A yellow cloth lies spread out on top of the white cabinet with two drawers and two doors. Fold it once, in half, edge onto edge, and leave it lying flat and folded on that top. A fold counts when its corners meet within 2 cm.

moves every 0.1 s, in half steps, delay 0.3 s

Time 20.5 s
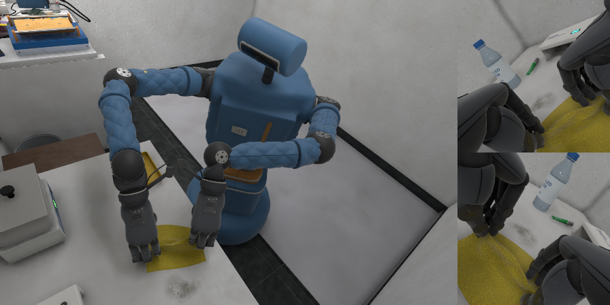C544 R472658319510599500528497404018t517529624i525563625m506563624r486563621e432605415 L498651322493599485500515599000t517462623i524449625m506452623r487452621e578610378

Rt500505500i500495500m500496500r500496500
Rt500504500i500495500m500496500r500496500
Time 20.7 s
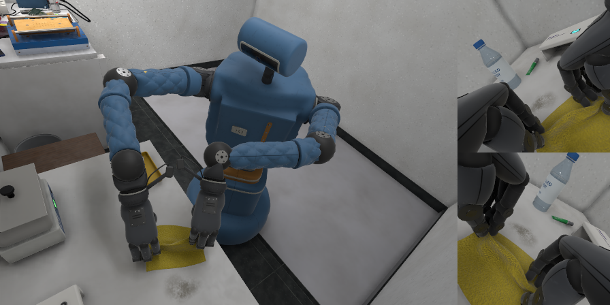C544 R472658319510599500528497404013t517531624i525561625m506560624r486561621e432605415 L498651322493599485500515599000t517462623i524449625m506452623r487452621e578610378

Rt500505500i500495500m500496500r500496500
R501512504t500504500i500495500m500496501r500496500
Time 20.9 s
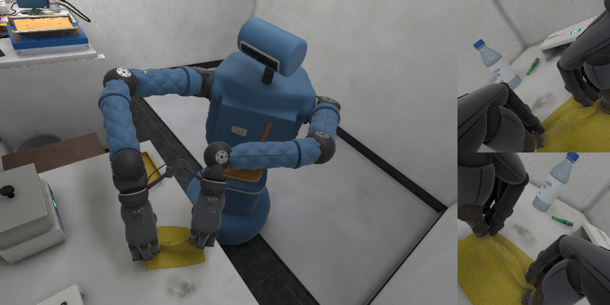C544 R472658319510599499528496404008t517533624i525558625m506557624r486558621e432605415 L498651322493599485500515599000t517462623i524449625m506452623r487452621e578610378

Rt500505500i499495500m500496501r500496500
Rt500503500i499494499m500496501r500495500
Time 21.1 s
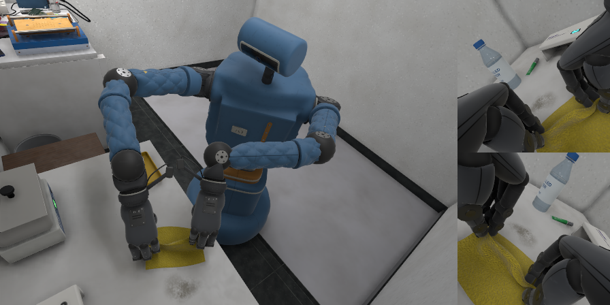C544 R472659319510599499528496404002t517536624i524555625m506554624r487556621e432605415 L498651322493599485500515599000t517462623i524449625m506452623r487452621e578609378

R501512504t500506498i500495498m500499499r501494500
Rt502521492i499487495m500495497
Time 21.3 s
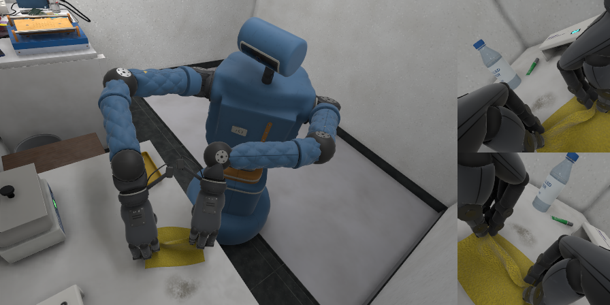C544 R472658319510599499528496404000t517537624i524554625m506552624r487553621e432605415 L498651322493599485500515599000t517462623i524449625m506452623r487452621e578609378

Rt504533484i498481491m500491495
R501510504t505537481i498477489m500489495
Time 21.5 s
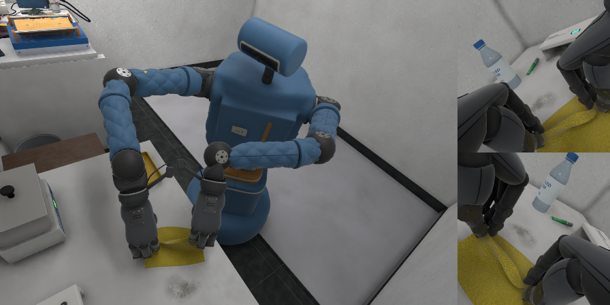C544 R472658319510599499528496404000t517536624i524552625m506551624r487550621e432605415 L498651322493599485500515599000t517462623i524449625m506452623r487452621e578609378

Ri498478489
hold
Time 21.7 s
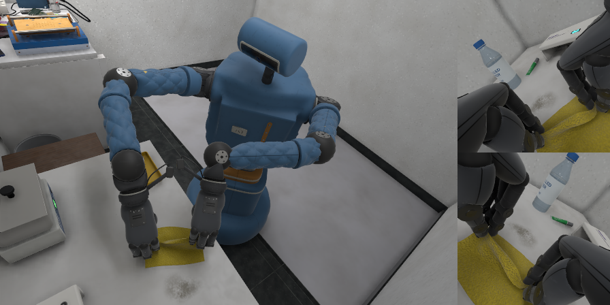C544 R472659319510599499528496404000t516538624i524552625m506551624r487547621e432605415 L498651322493599485500515599000t517462623i524449625m506452623r487452621e578610378

R501512504
R503512506
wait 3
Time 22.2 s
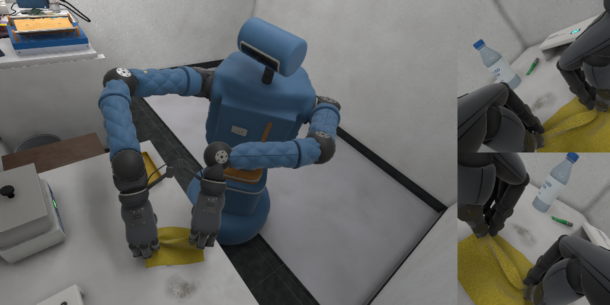C544 R472658319510599499528496404000t516539624i524552625m506551624r487547621e432605415 L498651322493599485500515599000t517462623i524449625m506452623r487452621e578609378

hold
hold
hold
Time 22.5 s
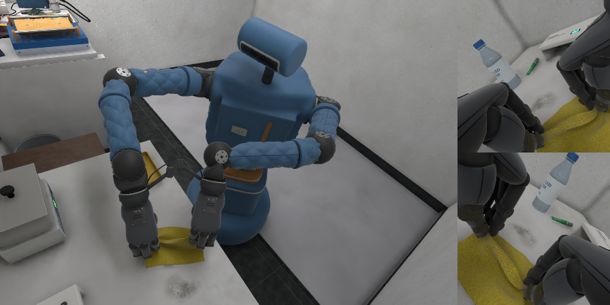C544 R472658319510599499528496404000t516539624i524552625m506551624r487547621e432605415 L498651322493599485500515599000t517462623i524449625m506452623r487452621e578609378

R501498504
R501482504500500500500
R503462500487500498500 L504492501499500501500
R503446494477500497500 L506486500496500501500
R500440486470500495500 L507472490486500500500
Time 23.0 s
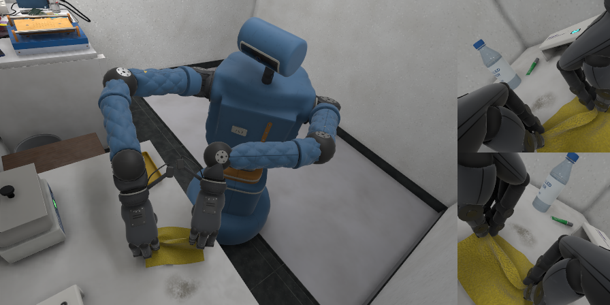C544 R472658319510599499528497404000t516539624i524552625m506551624r487547621e432604415 L498651321493599486500515599000t517462623i524449625m506452623r487452621e578610378

R502442476468500495500 L507460479475500497500e499498501
R505452470468500495500 L508456473468500495500e497504500
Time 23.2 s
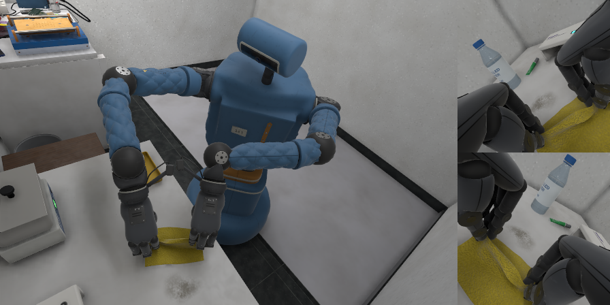C544 R472654318511599493528490405000t516539624i524552625m506551624r487547621e430602418 L498650321492599485500515599000t517462623i524449625m506452623r487452621e578609378

R506460469468500495500 L508462470468500495500e499502501
R503472475473500495500 L508474473473500495500e499504501
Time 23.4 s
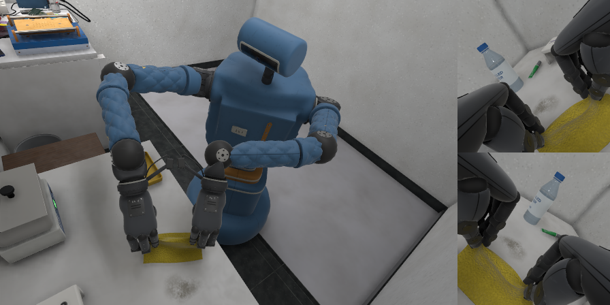C544 R472647316513598482528479406000t516539624i524552625m506551624r487547621e429602419 L499647319493597478500522598000t517462623i524449625m506452623r487452621e579608378

R505484482480500497500 L505484482480500497500e499506501
R506492492489500500500 L503492492489500500500
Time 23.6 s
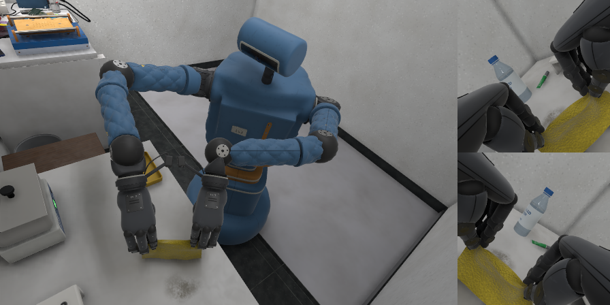C544 R472642312514594470528467410000t516539624i524552625m506551624r487547621e428602420 L500642316495594466500534594000t517462623i524449625m506452623r487452621e579607378

R506496500
hold
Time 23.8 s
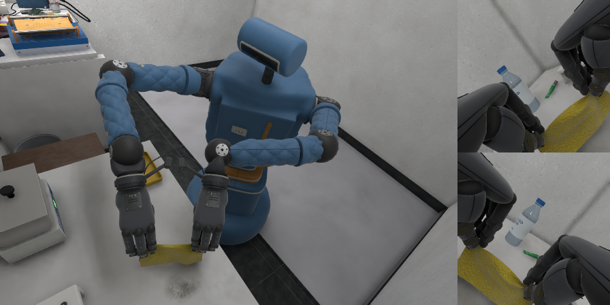C544 R472640309516591462527459413000t516539624i524551625m506551624r487547621e428602420 L500640312496591458501542591000t517462623i524449625m506452623r487452621e579608378

hold
hold
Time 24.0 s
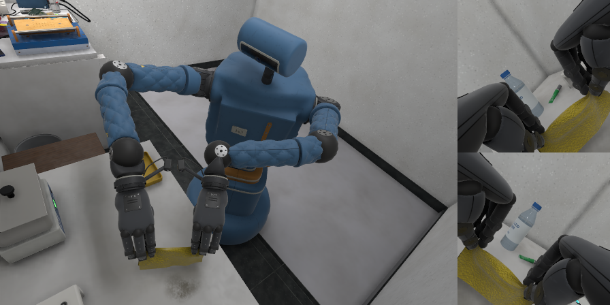C544 R473640308516590459527456414000t516539624i524551625m506551624r487547621e428602420 L500640311496589455501545589000t517462623i524449625m506452623r487452621e579608378

hold
L504498501
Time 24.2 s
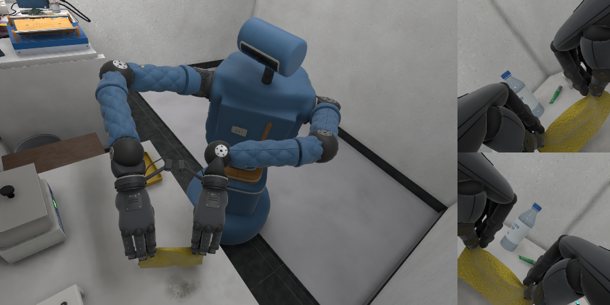C544 R473639308516590459527456414000t516539624i524551625m506551624r487547621e428602420 L500640311496589455501545589000t517462623i524449625m506452623r487452621e579608378

L504500499
hold
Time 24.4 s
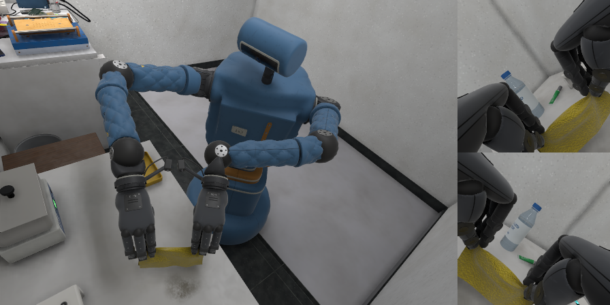C544 R473639308516590459527456414000t516539624i524551625m506551624r487547621e428602420 L500640311496589455501545589000t517462623i524449625m506452623r487452621e579608378

L503498503
hold
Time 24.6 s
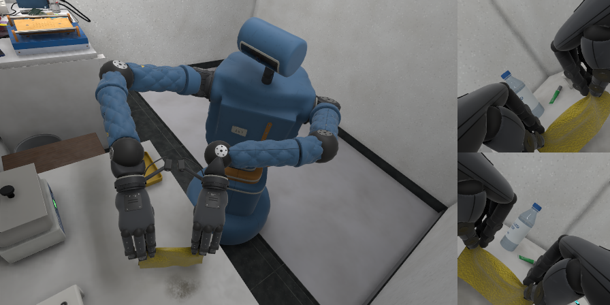C544 R473640308516590459527456414000t516539624i524551625m506551624r487547621e428602420 L500640311496589455501545589000t517462623i524449625m506452623r487452621e579608378

hold
hold
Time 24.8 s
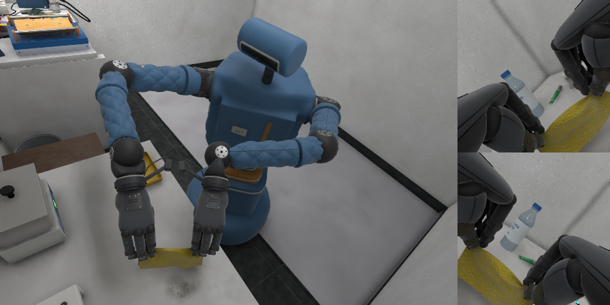C544 R473640308516590459527456414000t516539624i524551625m506551624r487547621e428602420 L500640311496589455501545589000t517462623i524449625m506452623r487452621e579608378

hold
hold
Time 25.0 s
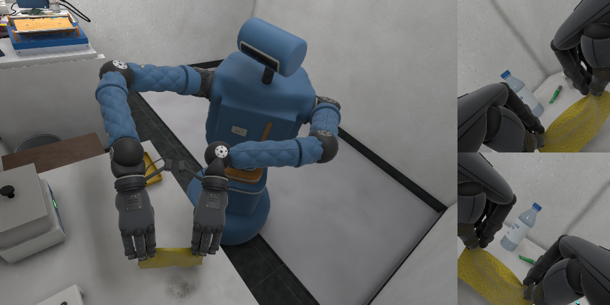C544 R473640308516590459527456414000t516539624i524551625m506551624r487547621e428602420 L500640311496589455501545589000t517462623i524449625m506452623r487452621e579608378

hold
R500504511497500500500 L501502513499500499500
R498512524496502499500 L500510528497500500500
R497518540493502498500 L496516542494500500500e501516496
R496522551493500498500 L498520549494500500500e502528493
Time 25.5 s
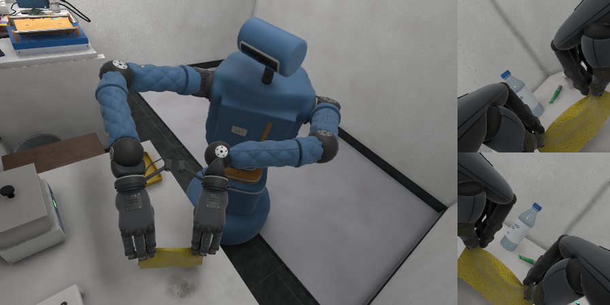C544 R472640308516590458527456415000t516539624i524551625m506551624r487547621e428602420 L500640312496589455501545589000t517462623i524449625m506452623r487452621e579608378

R496530557493498498500 L495528555496500499500e496528496
R495536558494500500500 L493534556493500498500
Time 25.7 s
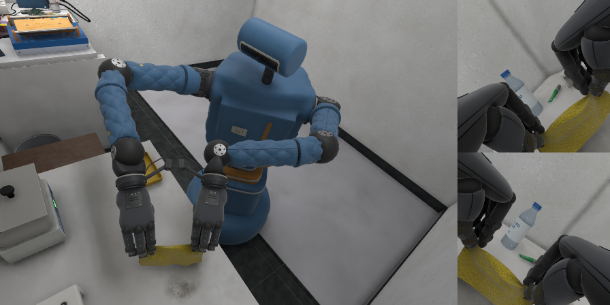C544 R472642312516588456526453416000t516539624i524551625m506551624r487547621e425602424 L500642316496588453501547588000t517462623i524449625m506452623r487452621e580609377

R495538558494500500500 L492538558493500498500
R496538557493500498500e471538539 L493540556493500498500e486534500
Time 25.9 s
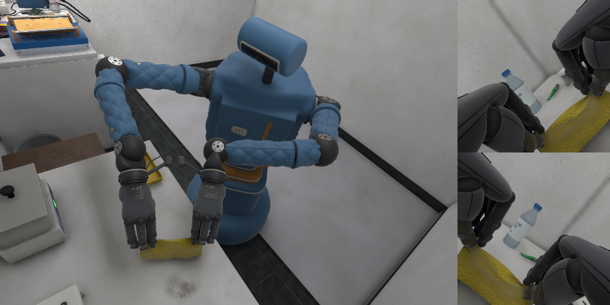C544 R471645318517587454526451417000t516539624i524551625m506551624r487547621e420605429 L499645322496587451501549587000t517462623i524449625m506452623r487452621e580611377

R496538551e477528534 L496538551e487546498
R496534542497498500500e484524527 L498534544497500500500e489540500
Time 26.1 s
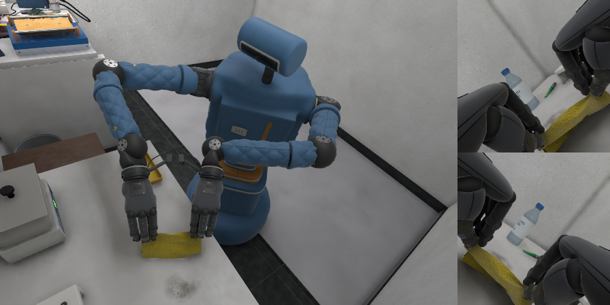C544 R470650324516586452526449418000t516539624i524551625m506551624r487547621e416611433 L498650328497586449502551586000t517462623i524449625m506452623r487452621e579613377

R500518525497498500500e493514513 L500518525497500500500
R501504510
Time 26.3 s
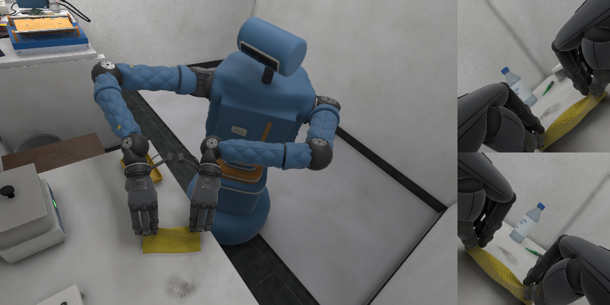C544 R470654329517585450525447419000t516539624i524551625m506551624r487547621e413614438 L497654333497585447502553585000t517462623i524449625m506452623r487452621e578618376

hold
L501498501
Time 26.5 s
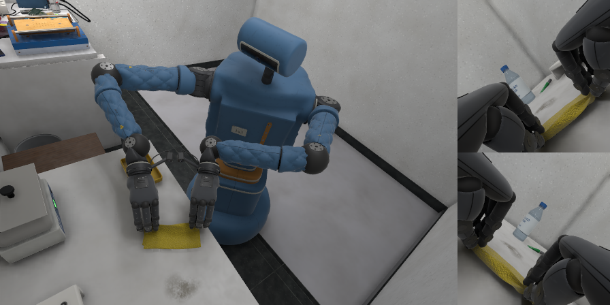C544 R469657332517584449526446420000t516539624i524551625m506551624r487547621e412616440 L497657336497584446502554584000t517462623i524449625m506452623r487452621e577620377

hold
hold
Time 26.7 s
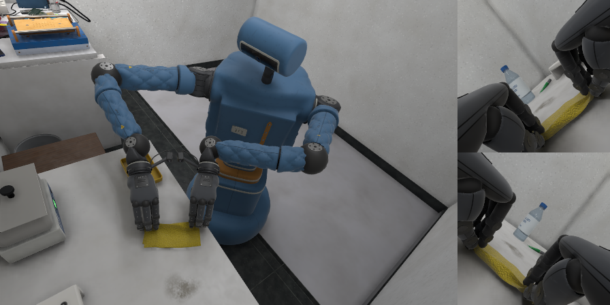C544 R469657332517584449526446420000t516539624i524551625m506551624r487547621e412616440 L497657336497584446502554584000t517462623i524449625m506452623r487452621e577620377

R501496501
L501496501
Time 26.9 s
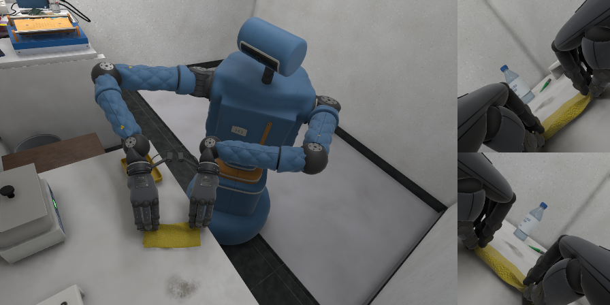C544 R469657332517584449526446420000t516539624i524551625m506551624r487547621e412616440 L497657337497584446502554584000t517462623i524449625m506452623r487452621e577620377

hold
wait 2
R501496504t505530486i499484493m500494497r500505501 L503496503t504471487i499518492m500503498r500496502
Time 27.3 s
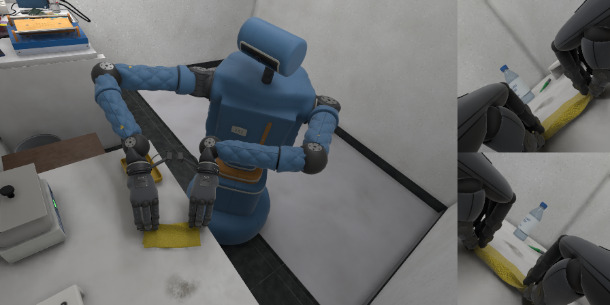C544 R469657332517584449526446420000t516539624i524551625m506551624r487547621e412616440 L496657337497584446502554584000t517462623i524449625m506452623r487452621e577620377

Rt502503498i501507501m500514502r498521504 L504498504t501497499i501493501m500483503r498482504
R501496510501500501500t501470502i503530502m500537502r497538502e504486496 L503496509501498501500t500529502i503465502m500460503r496459502
R501494513504500501500t501458500i504542500m500541500r497537500e504476499 L503494511504498501500t500542500i504459500m500459501r496458499
R501488513507500502500t500460499i503535498r498523498 L500490514507500502500t500539500i503469499
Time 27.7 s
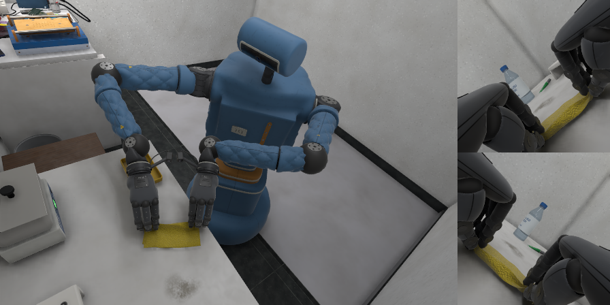C544 R469657333517584449526446420000t516539624i524552625m506552625r487551622e412616441 L496657337497584446502554584000t517462623i524449625m506451624r487450622e577620377

R500494514511500503500t500465496i502518497m500513497r499512498 L500494514511502500500t500535497i502483497m500486498r499488497
R498486513514500503500t500470495m500505499r499508498 L498486513514502500500t499532495i501493498
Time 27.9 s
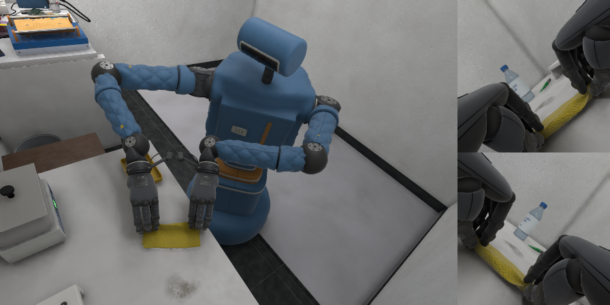C544 R469656333517585450526447420027t517529625i526570627m506576627r485576624e412613441 L497656337497585447501553585027t517471624i526429628m506424627r485423625e577619377

R500474511517500503500t499473495e520440495 L500472514517502500500t499529494
R497460508520500503500t499482495e527426496 L503460511518500502500t499520495e503470503
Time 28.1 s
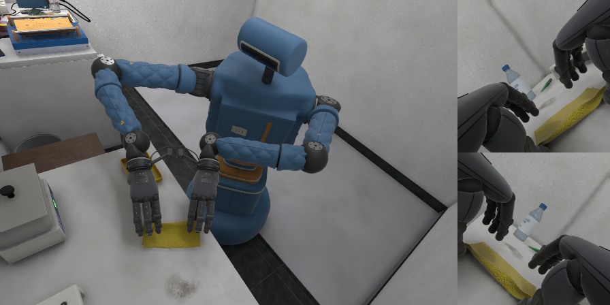C544 R469654335517586452526449418065t518512625i528593625m506593625r484590623e413609442 L497654339497586449500551586061t518486625i528409626m506408625r483406622e577618377

R494448508520502503500t499503501e531426498 L508450509518500502500t500498501e510456504
R493446507518502505500t500512503e525448498 L510448510520500503500t500488503e511454506
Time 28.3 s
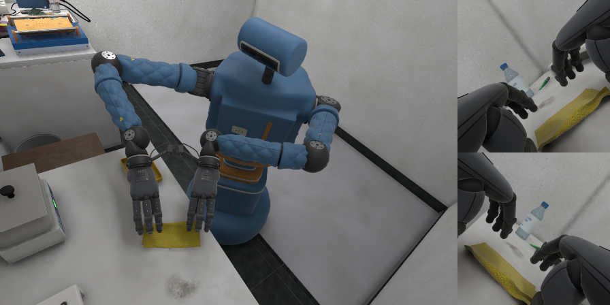C544 R469653336516589457527454415087t518493622i528596625m506596624r483595622e414603442 L496653340496589454501546589086t517507623i528404625m506404625r483404621e577617377

R489442505521500505500t500513504e514476495 L514442512524500505500t500487503e514448506
R483432505528500503500e513488487 L520432512527500505500e522436512
